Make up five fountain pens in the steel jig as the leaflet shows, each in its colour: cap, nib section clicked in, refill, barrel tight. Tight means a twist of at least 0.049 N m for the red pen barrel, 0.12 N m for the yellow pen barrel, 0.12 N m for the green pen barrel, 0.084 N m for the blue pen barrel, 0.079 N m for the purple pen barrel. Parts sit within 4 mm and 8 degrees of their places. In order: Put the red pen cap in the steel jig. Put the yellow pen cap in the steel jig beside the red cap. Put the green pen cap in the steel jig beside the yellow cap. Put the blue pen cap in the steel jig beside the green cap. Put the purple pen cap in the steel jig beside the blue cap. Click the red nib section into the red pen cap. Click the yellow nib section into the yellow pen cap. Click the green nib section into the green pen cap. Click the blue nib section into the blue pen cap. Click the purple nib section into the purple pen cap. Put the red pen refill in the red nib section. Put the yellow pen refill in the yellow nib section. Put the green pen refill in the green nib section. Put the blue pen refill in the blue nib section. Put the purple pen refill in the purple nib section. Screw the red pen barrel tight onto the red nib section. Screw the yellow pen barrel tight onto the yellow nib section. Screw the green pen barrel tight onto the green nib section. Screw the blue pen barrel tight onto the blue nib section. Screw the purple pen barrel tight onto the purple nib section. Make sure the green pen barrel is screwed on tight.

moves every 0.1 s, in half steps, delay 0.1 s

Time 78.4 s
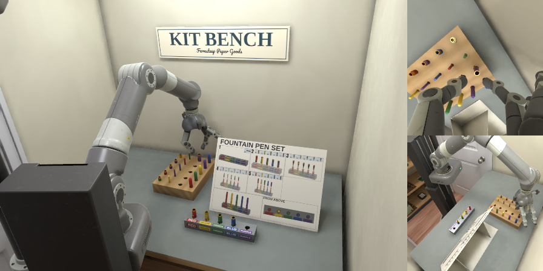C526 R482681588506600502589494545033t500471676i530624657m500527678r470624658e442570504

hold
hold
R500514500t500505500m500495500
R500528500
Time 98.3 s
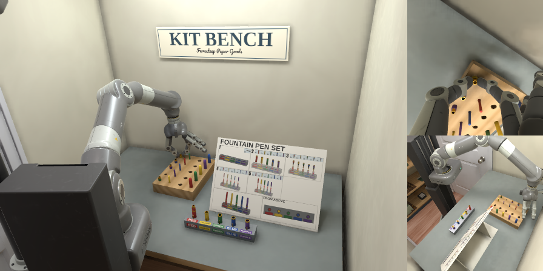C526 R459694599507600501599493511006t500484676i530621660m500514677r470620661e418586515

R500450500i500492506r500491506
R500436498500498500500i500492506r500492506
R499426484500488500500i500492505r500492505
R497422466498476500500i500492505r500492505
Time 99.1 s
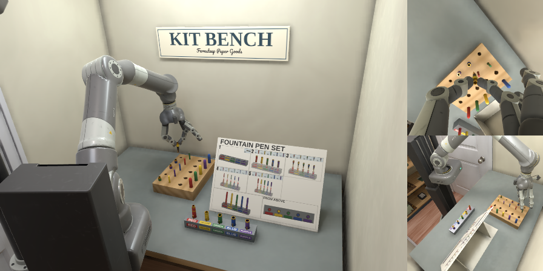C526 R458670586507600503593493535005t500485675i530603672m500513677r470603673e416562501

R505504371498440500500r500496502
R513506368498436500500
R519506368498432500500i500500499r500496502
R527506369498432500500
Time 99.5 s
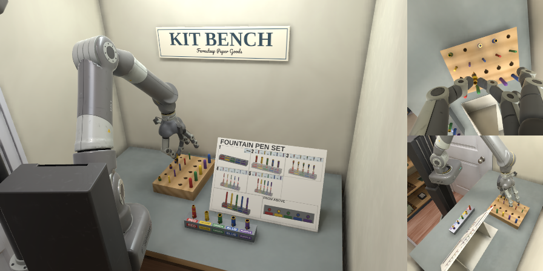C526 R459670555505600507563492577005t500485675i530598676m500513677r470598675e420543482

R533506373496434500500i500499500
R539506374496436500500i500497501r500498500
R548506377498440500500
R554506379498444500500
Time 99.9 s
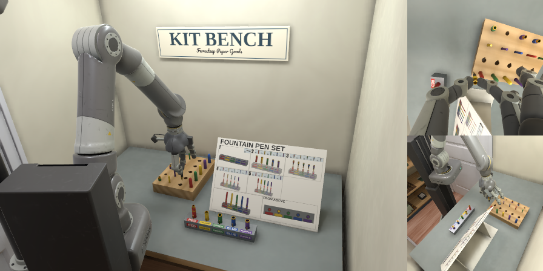C526 R467672527502600508517492598005t500485675i530596676m500513677r470594676e429533464

R560508380498454500500
R564508384498466500500
R565508394498480500500
R564510408498492500500
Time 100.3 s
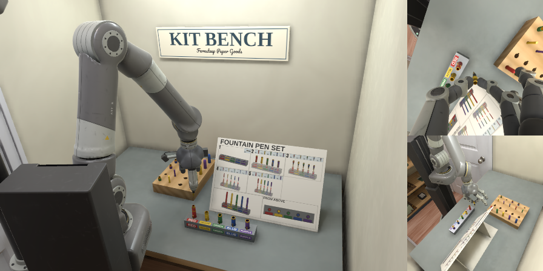C526 R480673501499600508486492599005t500485675i530595676m500513677r470594676e436529450

R552512431
R533514459
R516510481
hold
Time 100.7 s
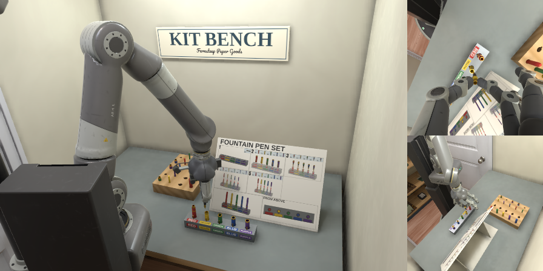C526 R490676487499600508484492598005t500485675i530595676m500513677r470594676e440529447

hold
R500500500498502498500
R500506500496510498500t500514494i500502499m500481491r500502499
R500512500496518498500t500518492i500501500m500475488r500502500
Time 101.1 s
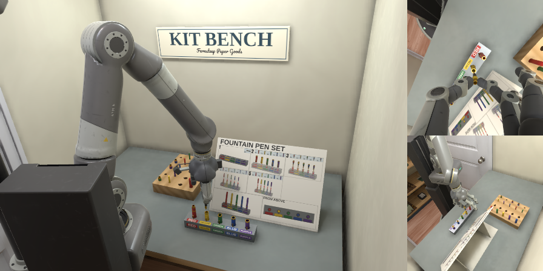C526 R490676487500600507486493599005t500485675i530595676m500513677r470594676e440529448

R500518500498514498500r500501500
R500522500i500499500m500475487
R500528500m500474487r500498501e512510525
R500532500i500499500e514512527
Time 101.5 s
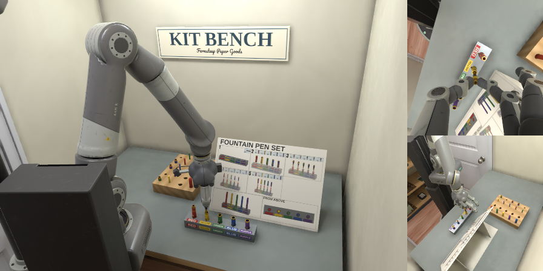C526 R490680487501600505494495600004t500486675i530595676m500513677r470596676e442530452

R498532500e518512525
R500530500e520512520
R500524500e517510515
R500520498e513508511
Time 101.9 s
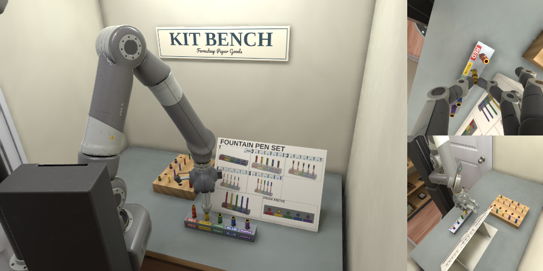C526 R490688487501600505493495600004t500486675i530595676m500513677r470594676e446533457

R500514498e509506509
R498514498
R498514500
hold
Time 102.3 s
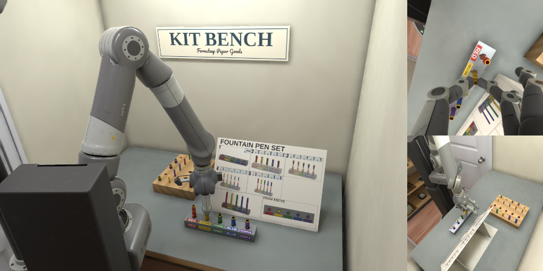C526 R490689487501600505493495600003t500486675i530595676m500513677r470594677e447534459

R498504500
R498500500
R500500500
hold
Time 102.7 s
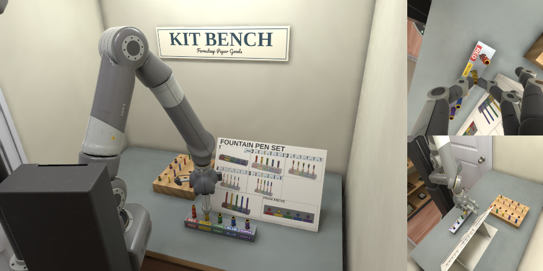C526 R490689487501600505493495600003t500486675i530595676m500513677r470594677e447534459

hold
R500500500t500509497m500486495
R500498500t500500499m500499500
Rt500499500m500501500
Rt500498499m500502499
R500498500t500497499m500503499
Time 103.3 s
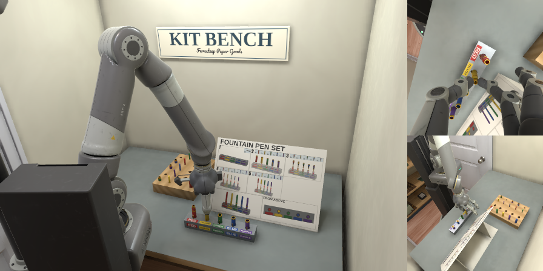C526 R490688487501600505493495600006t500485675i530595676m500515678r470594677e447534459

R500494500t500491500i500509496m500508500r500509496
R498484500t500490501i500516492m500509501r500517491
R498474500i500517490m500506501r500517490
R489464507500506500500i500516489r500515490
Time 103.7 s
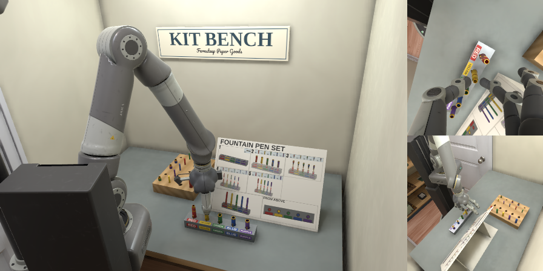C526 R490687487501600505493495600021t500478675i530603672m500522677r470603673e445533457

R473462518500514502500i500514490r500514490
R447472539500528502500r500511491
R427488559500540500500t500499500i500506495
R420498569500548500500
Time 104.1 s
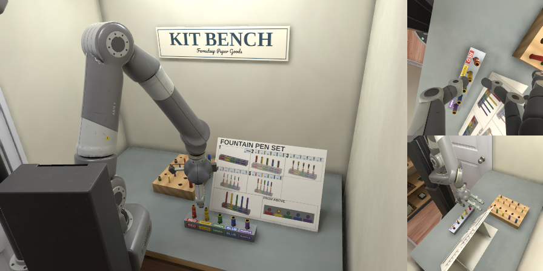C526 R484679491501600506505494600027t500474676i530622660m500524678r470621660e438530453

R420504575500554500500i500502498r500502498
R422506577502558500500
R425506581502562500500
R427508585502566502500
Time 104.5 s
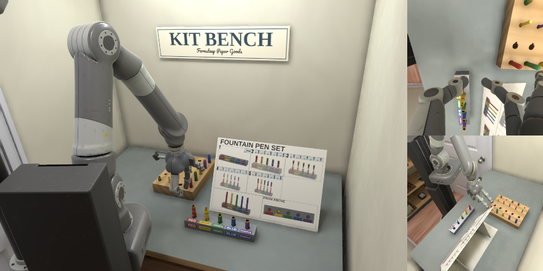C526 R466680508504600505544494590027t500473676i530624657m500524678r470624657e428531459

R428508593502570502500
R428508601502568500500
R433508606502564500500
R441510603502558500500
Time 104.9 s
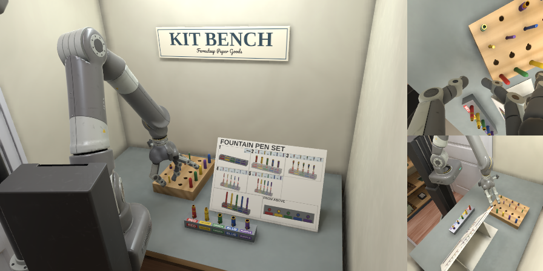C526 R450681528506600503583494556027t500473676i530624657m500524678r470625657e415537471

R452512594502546500500e441550555
R464512575502534500500
R478512548502520500500
R492510525502508500500
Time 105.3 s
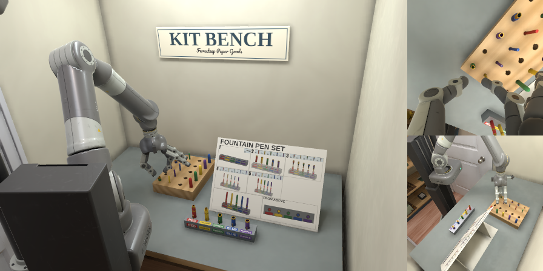C526 R439684548507600500597493522027t500473676i530624657m500524678r470625657e402547484

R499504508
hold
hold
hold
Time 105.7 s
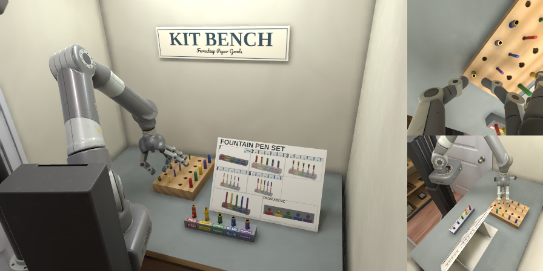C526 R438685552507600501598493518027t500473676i530624657m500524678r470625657e400550486

R500514500t500504500m500496500
R498528500
R500534500t500504500m500496500
R500532500t500504500m500496500
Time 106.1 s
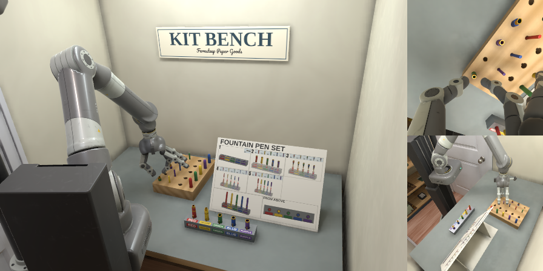C526 R438688552507600501598493518022t500476676i530624657m500522678r470625657e400551488

R500526498t500504500m500496500
R500514500t500504500m500496500
R500506500t500504500m500496500
Rt500504500m500496500
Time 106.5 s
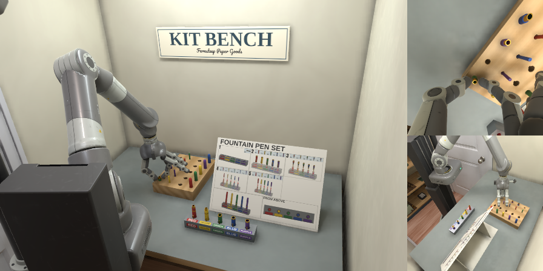C526 R438694552507600501598493518014t500480675i530624657m500517678r470625657e401554491

Rt500504500m500496500
Rt500499500m500499500
R500500500500502500500t500502499i500499501m500495498r500498502
R500498500t500506497i500493506m500489495r500494505
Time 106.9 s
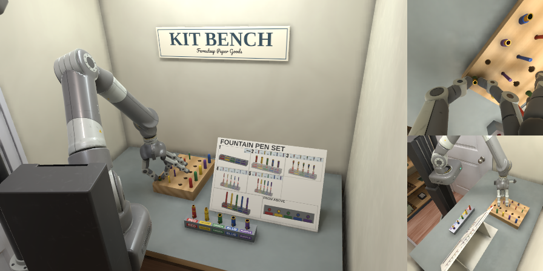C526 R438694552507600501598493518009t500482676i530624657m500515678r470625657e401554491

R500488500t500509496m500486494r500493506
R500472498i500492506m500488495r500492506
R500454498t500509497i500492506r500492506
R502442498500498500500i500492506r500492506
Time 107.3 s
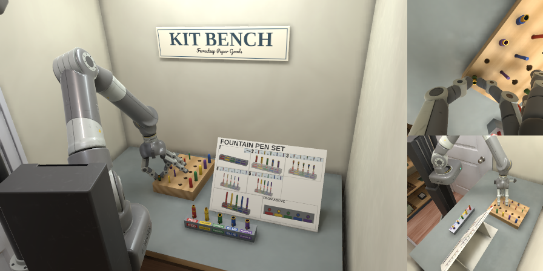C526 R438691552507600501598493517005t500483675i530617663m500512677r470618663e400552489

R506440481500488500500i500492505r500492505
R513444461500476500500t500508497i500492505r500492505
R526454428500462500500i500492505r500492505
R540466400498450500500i500492505r500492505
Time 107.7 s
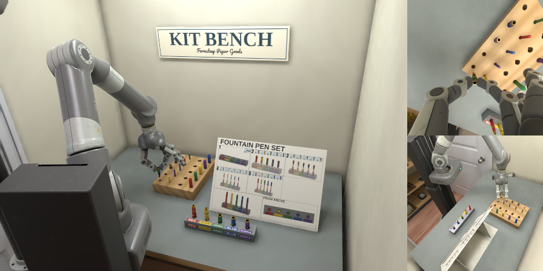C526 R439678547507600503596493526005t500484675i530607670m500512677r470608669e403543479

R551478389498438500500i500492504r500492504
R557486389498430500500i500495502r500493503
R561490398498428500500
R564490408498430500500i500497501r500497502
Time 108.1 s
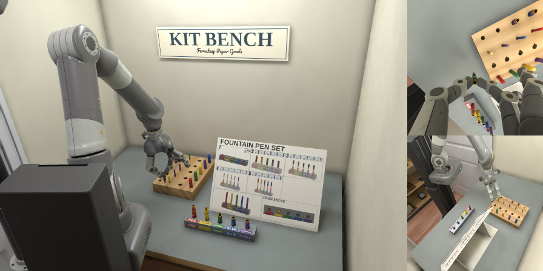C526 R448673527505600505579493561005t500484675i530599675m500512677r470599674e416531460

R565492418498434498500
R566492430498440498500
R567492436498442500500
R571492440498446500500
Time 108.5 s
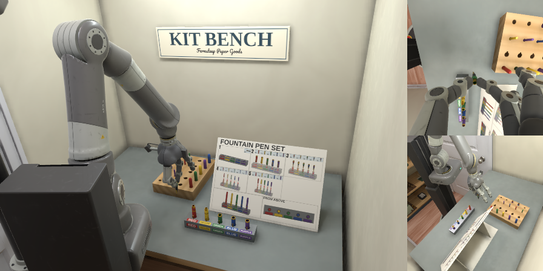C526 R464671506502600508532492594005t500484675i530595676m500512677r470595676e426527447

R577492441498448498500
R585494442498452498500
R596498446498458498500
R600506449498466500500
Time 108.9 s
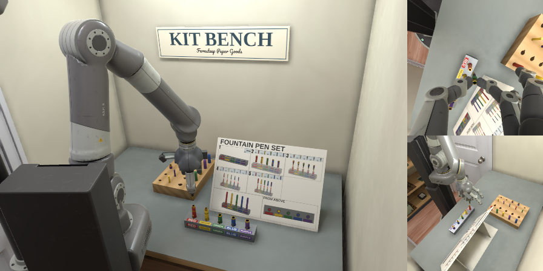C526 R481669493499600508493492599005t500484675i530595676m500512677r470595677e431527444

R593518458
R574528470500496498500
R541532484
R515526493
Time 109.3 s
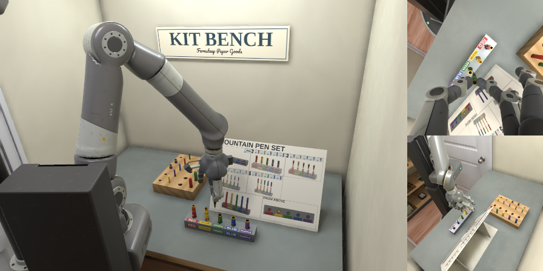C526 R499672484497600507478493597005t500484675i530595676m500512677r470595677e441530452

hold
hold
hold
hold
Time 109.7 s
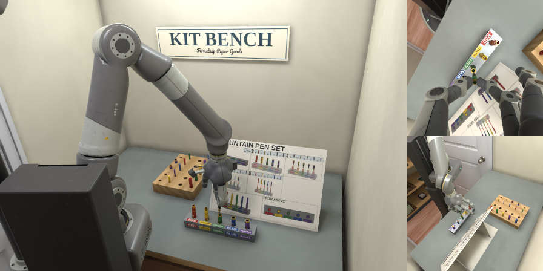C526 R502676482498600507478493597005t500484675i530595676m500512677r470595677e444532454

R500508502498516498500t500510496i500501500m500486494r500501499e495504516
R500514500496530498500t500516493m500477489e494506525
R498518500498522498500t500517493m500475488e500508522
R498522500t500517492i500499500e508508517
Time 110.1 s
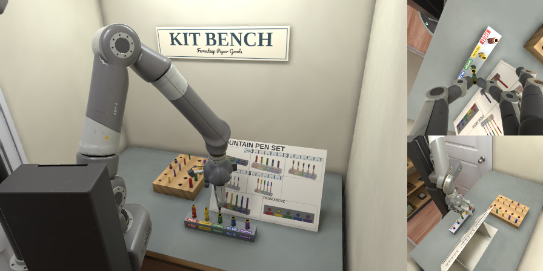C526 R502677483500600506489494599004t500484675i530596676m500512677r470595676e443533457

R500528498r500499500
R500530500m500475487
R500532500
R500530500
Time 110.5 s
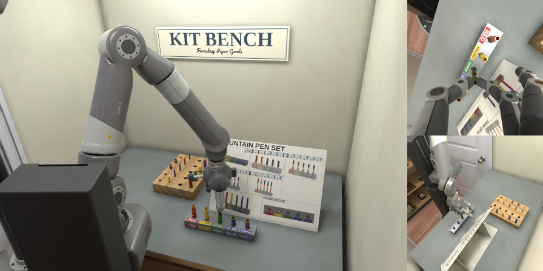C526 R502683483500600505492495600004t500485675i530595676m500512677r470595676e446535462

R500524500
R500518500
R500514500
R498514500
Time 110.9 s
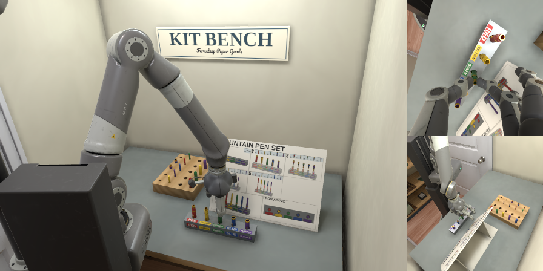C526 R503689483501600505492495600003t500485674i530595676m500512677r470594676e449537464

hold
hold
R500504498
R500498498
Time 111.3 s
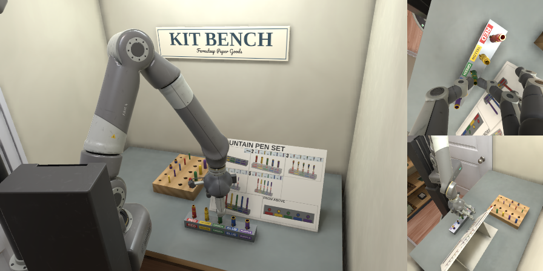C526 R502689483501600506492494599003t500486674i530595676m500513677r470594676e450537465

hold
R500500500
hold
hold
R500498500t500508497m500486494
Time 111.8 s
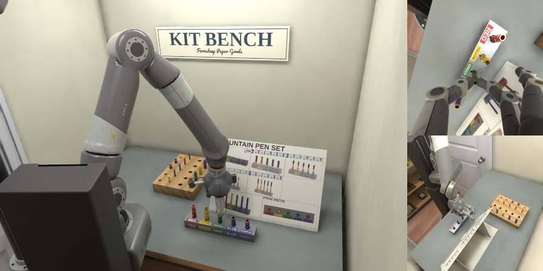C526 R502689483501600506492494600003t500486674i530595676m500512677r470594676e449537464

Rt500500499m500499500
Rt500499500m500501500
Rt500498500m500502500
R500498500t500497500m500503500
R500494500t500491500i500508496m500509500r500509496
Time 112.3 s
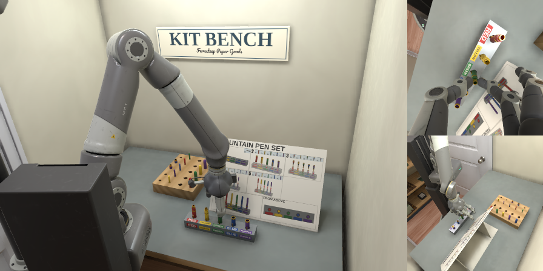C526 R502688483501600506492494600008t500483675i530595676m500515677r470594676e449537464

R500482500t500491501i500519490m500509500r500516491
R496470500i500520488r500517490
R480464506500502500500i500517488r500516490
R461464513500508500500i500512491m500501501r500512492
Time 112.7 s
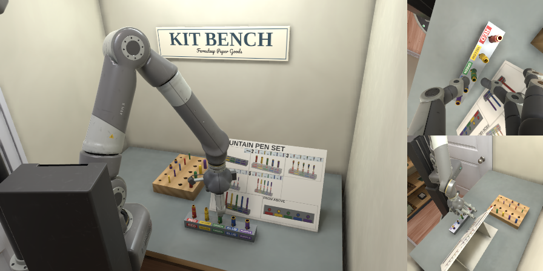C526 R502685483501600506492494599025t500475675i530611667m500523677r470608669e447535462

R430474526500512500500i500508494r500510493
R401486539498516500500t500499500i500504496r500507494
R388494550498520500500
R387500558500524502500i500502498
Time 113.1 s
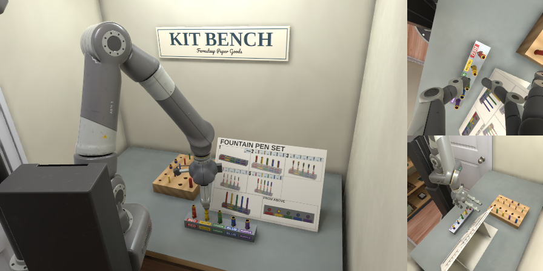C526 R488679488501600506501494600027t500474675i530624658m500525678r470622659e435530456

R391504568500528502500
R396506577500532502500
R401506589502536502500e441514537
R412506600502538502500e436520548
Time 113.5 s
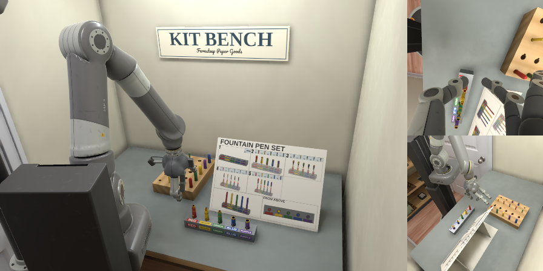C526 R463679503502600505522495597028t500473676i530622659m500525678r470624657e424530457

R427506611502540502500e439530559
R442506619502542500500e442538567
R461506626502540500500e448546573
R477506630502538502500e456556576
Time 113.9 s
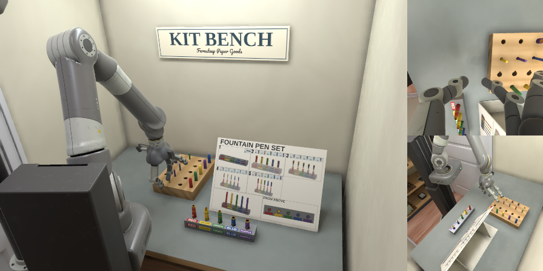C526 R448681523504600505547494588028t500473676i530623659m500525678r470624657e409537470

R493506633504536502500
R508506634504534502500
R521506631502530502500
R533506628502524500500
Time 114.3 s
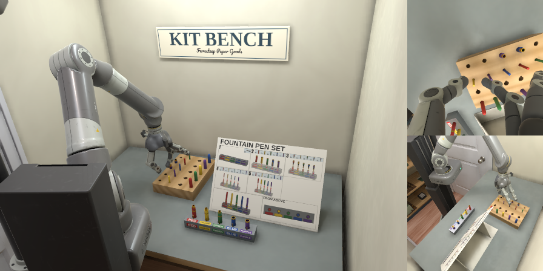C526 R444682556505600504572494569028t500473676i530623659m500525678r470624657e401551488

R538508617504520500500
R539508603504516500500
R532510573504510500500
R524510542504506500500
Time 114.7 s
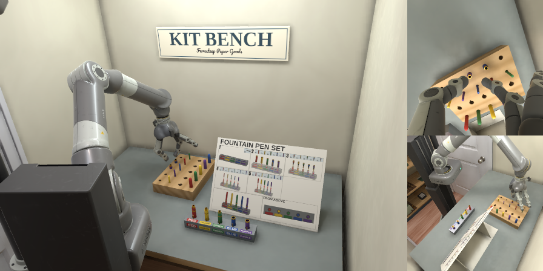C526 R450684579506600502582494557028t500473676i530623659m500525678r470624657e404568504

R514504519
hold
hold
hold
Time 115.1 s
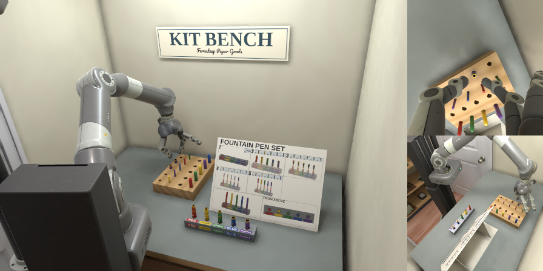C526 R453685587506600503584493554028t500473675i530623659m500525678r470624657e407573507

hold
hold
R500514500t500504501i500502498m500494500
R500528500
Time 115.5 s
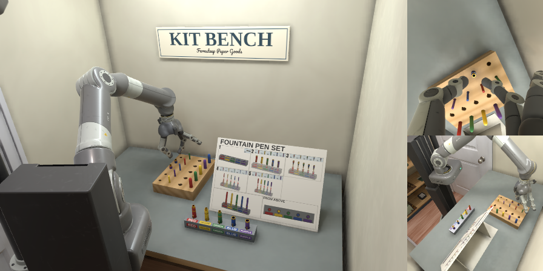C526 R454685587506600504584492554027t500473676i530623659m500524678r470624657e407573507

R500536500t500505500m500494500
R502534500t500506500m500494500
R502524498t500506500m500494500
R500514500t500505500m500494500
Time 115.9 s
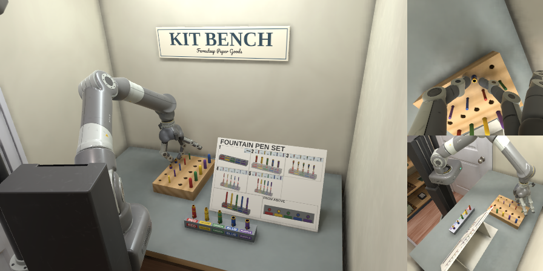C526 R454693587506600504584493554014t500479676i530622660m500517679r470624657e407576509

R500506500t500506500m500494500
Rt500501499m500498499
Rt500504498i500502498m500493497r500498502
Rt500507497i500498502m500488494r500494505
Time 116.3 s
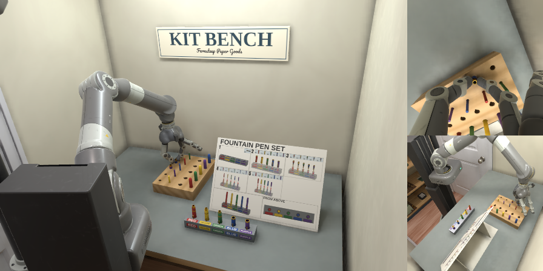C526 R454694587506600504584493554008t500482676i530622660m500513679r470624657e407577509

Rt500510496i500494505m500485493r500493506
R500498500i500492507r500492506
R500486500i500492506r500492506e494496499
R500468500i500494505r500492506e493488493
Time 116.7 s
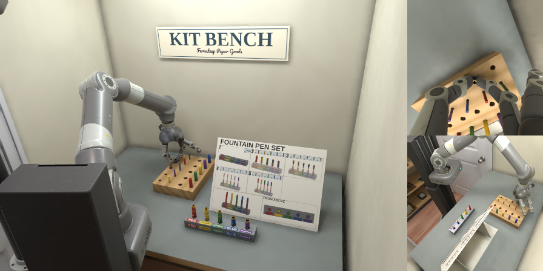C526 R454694587506600504584493554005t500483675i530616665m500512677r470617663e407577509

R500450500i500494504r500492505e497478486
R500436496500498500500i500496503r500492505e498468482
R498424482500490500500r500492505e497450470
R497420460498480500500r500492505
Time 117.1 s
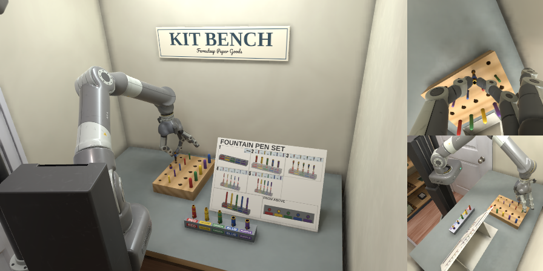C526 R454682587506600504583492555005t500483675i530606672m500512677r470606670e406572506

R495430424498474500500r500492504
R497450392498468500500
R501472371498462500500
R508488365498458500500r500497501
